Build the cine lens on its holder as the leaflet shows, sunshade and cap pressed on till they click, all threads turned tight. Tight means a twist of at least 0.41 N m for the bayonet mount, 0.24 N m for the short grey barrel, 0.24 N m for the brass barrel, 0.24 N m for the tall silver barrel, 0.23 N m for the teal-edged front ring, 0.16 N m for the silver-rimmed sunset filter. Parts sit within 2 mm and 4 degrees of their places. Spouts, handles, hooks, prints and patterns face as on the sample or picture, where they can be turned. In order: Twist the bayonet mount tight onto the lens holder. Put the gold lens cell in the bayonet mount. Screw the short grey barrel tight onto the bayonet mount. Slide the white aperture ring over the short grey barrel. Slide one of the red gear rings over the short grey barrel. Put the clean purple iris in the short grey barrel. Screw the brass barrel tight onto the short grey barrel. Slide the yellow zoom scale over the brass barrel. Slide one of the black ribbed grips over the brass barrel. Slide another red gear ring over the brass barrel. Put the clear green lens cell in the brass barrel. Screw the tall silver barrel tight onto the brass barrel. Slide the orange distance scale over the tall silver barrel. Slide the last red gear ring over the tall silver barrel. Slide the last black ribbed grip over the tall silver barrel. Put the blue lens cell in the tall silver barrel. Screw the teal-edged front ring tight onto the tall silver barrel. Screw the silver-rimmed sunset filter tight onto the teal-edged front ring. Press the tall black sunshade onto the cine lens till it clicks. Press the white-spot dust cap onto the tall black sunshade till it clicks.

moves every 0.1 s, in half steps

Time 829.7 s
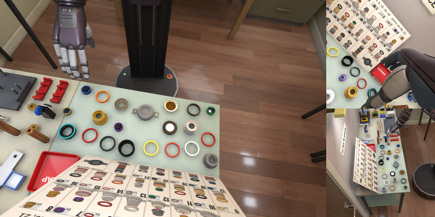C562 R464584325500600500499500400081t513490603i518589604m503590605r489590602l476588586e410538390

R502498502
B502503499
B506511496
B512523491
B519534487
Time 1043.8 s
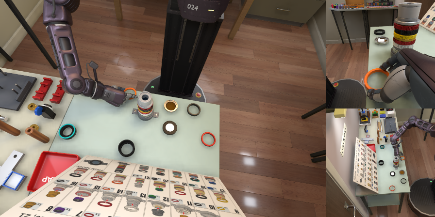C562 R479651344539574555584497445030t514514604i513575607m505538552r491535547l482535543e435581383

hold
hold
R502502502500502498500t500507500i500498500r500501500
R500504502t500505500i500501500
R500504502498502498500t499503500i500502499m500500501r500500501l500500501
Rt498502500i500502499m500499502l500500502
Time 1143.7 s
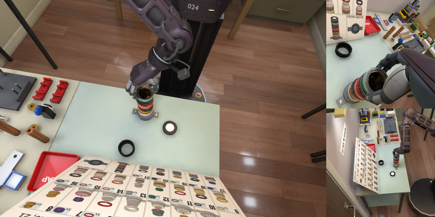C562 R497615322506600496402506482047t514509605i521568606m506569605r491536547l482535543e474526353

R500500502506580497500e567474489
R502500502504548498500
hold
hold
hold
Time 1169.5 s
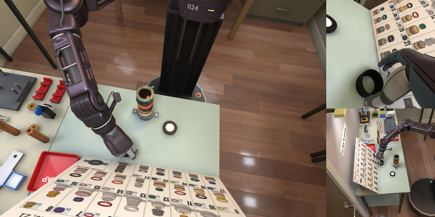C562 R483643288500600500571500430063t512501605i520577606m506577605r492534555l482532550e447576362

R502510502
R502520502
R502524502
R502518502
R502510502
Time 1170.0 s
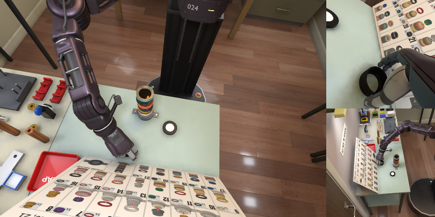C562 R483647288500600500571500430063t512501605i520577606m506577605r492534555l482532550e448578361

hold
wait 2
Rt501505500i500496500m500495500
R502500502
Rm500495500
Rt500505500i500496500m500495500
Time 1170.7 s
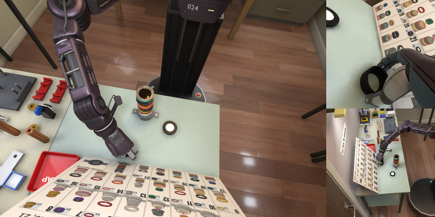C562 R483648288500600500571500430054t513506605i520573606m506572605r492534555l482532550e448579361

Rm500495500
Rt500504500i500496500m500495500
Rt500499500i500496500m500501500
Ri500496500m500501500
Rt500503500i499500500m500498500
Rt500512499i499497499m500494499r500500499l500501499
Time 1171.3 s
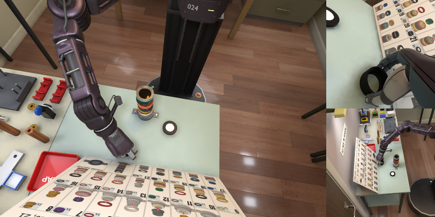C562 R483648288500600500571500430051t513506604i520569606m505570605r492534555l482532550e448579361

Rt501519498i499494499m500491498r500500497l501500498
R502494500t501520498i499492499m500491498
R502488502t501520498i499490499m500489498l501500498
R502470502r500500498l501500498
R502452502r500500498l500500498
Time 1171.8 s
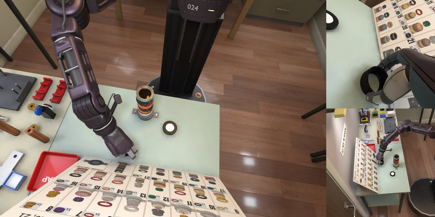C562 R483644288500600500571500430048t513508605i520569605m506569605r492534552l483533547e448577362

R502426500r500500498l500500498
R502404502e487442507
R505388510i500491499r500500498l500500498e482434516
R513384525
R521394546
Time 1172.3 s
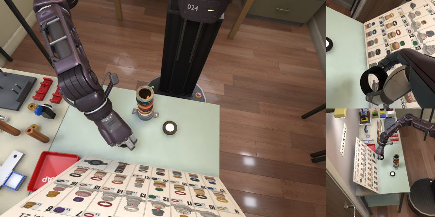C562 R484621290500600499571500430048t513508605i520568605m506569605r492534549l482533544e444565365

R529406565m499489498r500501498l500501499
R535424583
R543448596e472466555
R545470602
R545488602
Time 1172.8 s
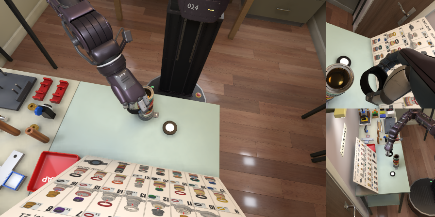C562 R493607311500600499571500430048t513508605i520568605m505569605r492535548l482534543e436555378

R538500586
R529510565
R518512540
hold
R505504506
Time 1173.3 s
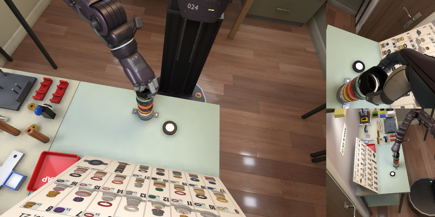C562 R497608323500600500571500430048t513508605i520568605m505569605r492535548l482534543e433556385

hold
hold
R504502500
R504506500
R504510500
R502510500
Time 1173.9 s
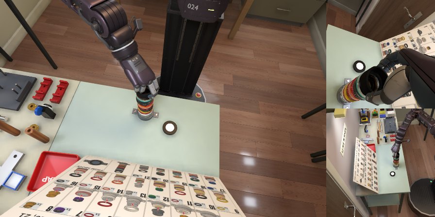C562 R498609323500600500571500430048t513508605i520568605m505569605r492535548l482534543e433557384

R502506500
hold
hold
R502502500t501525496i499489499m500487497r500501499l500501500
R502504500t503538489i498482497m500481494r500501500
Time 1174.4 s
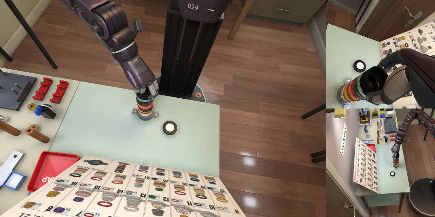C562 R498610322500600500571500430048t513508605i520568605m505569605r492535547l482534543e434557384

R502504502t504544485i498478496m500477493
R502504502t504545483i498477495m499476492
R502506500r499501499
R502510500i497477495
R502514500l500500499
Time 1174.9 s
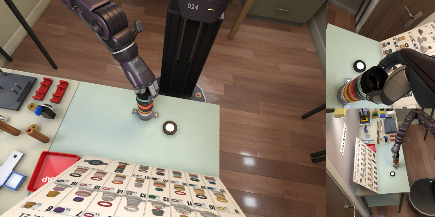C562 R498611323500600499571499430046t513509604i520568605m505568605r491536547l482535543e434557384

R502518500
R500524500
R500528500
R500530500
R500532500
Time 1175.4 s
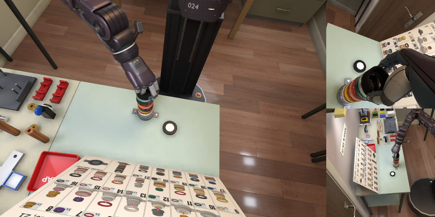C562 R498611323500600498571499430046t512509604i520567605m504568604r491537547l481535542e434558384

R500532500
hold
hold
R498522498
R498512500e502494500
R498506500e500494502
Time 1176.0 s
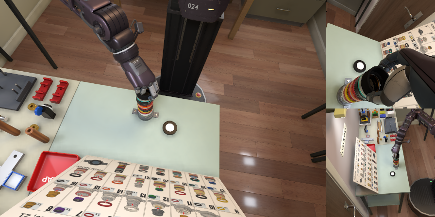C562 R498611323500600499571499430046t512508604i520567605m504567604r491537547l481535542e434557384

R500500500
R500498500
R500496500
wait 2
R502496500t503535491i498483497m500482495
R502494500t501513499i499494500m500494499
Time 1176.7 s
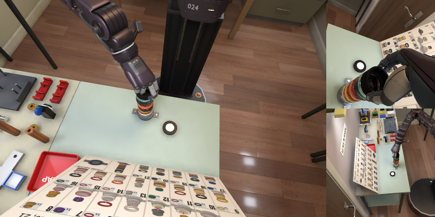C562 R498611322500600500571500430047t513508604i520568605m505568605r491537547l481535542e434557384

R502492500t500499500i500501500m500501500
R500490502t500497500i500503500m500503500
R502482502t500496499i500505500m500505500
R502476502t500490499i500511500m500512500r500498503l500499503
R502466502t500493500m500509500r501498505
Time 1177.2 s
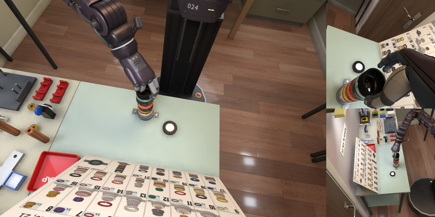C562 R498607323500600500571500430064t513500604i520577606m505577605r491535548l481534544e434556385

R506462499t500498501i500503500m500503500r500499503l501499505
R519470490500506500500r500499505l501500502
R538484478500516500500
R560496461500530502500t500502500i500499500r500499504l500500501
R579504451500540500500e553470414
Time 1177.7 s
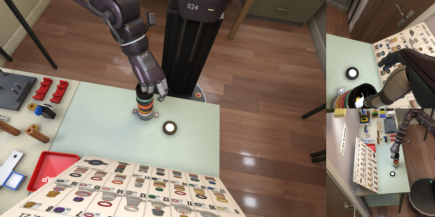C562 R505602317500600500561500421064t513501604i520577605m505578605r491534555l482534547e437552378

R585522449500546500500
R577544453500550500500l500500501
R560572463500554500500l500500501
R543592473498554500500
R523610487498554498500l501500501
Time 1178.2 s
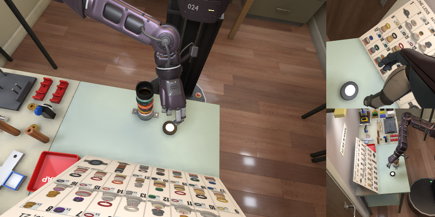C562 R520617308499600501523501403063t513502604i520577605m505578605r491534555l481533549e452554357

R510618497498552498500e541580455
R502622502500550500500
R502616504500544500500
R502598504500536500500l500499501
R502570502498524500500
